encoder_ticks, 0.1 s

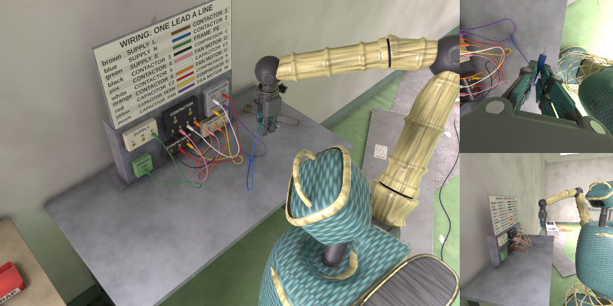R joints 169 38 32 121 -41 -76 145, 532 -222 283, 0 -3 -100, -98 17 -1, 10. Torso joints 458. Base. Camera -189 483 1193, 55 -42 -72, -61 -79 0
3975,2479,2407,3428,1583,1185,3693,10,458,0,0,2048

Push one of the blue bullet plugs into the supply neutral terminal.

3918,2522,2545,3357,1575,1062,3668,0,458,0,0,2048
